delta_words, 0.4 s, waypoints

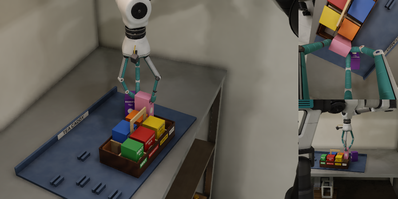R -41 722 1118, 0 100 0, -86 0 52, 40, tips 0 -56 200, 10 6 200, -11 6 200. Base. Camera 869, 0 55 83, 100 0 0

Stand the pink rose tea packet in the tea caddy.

R down 42 tipaway 0 close 15t500506500i497495498m503495498 B500500500
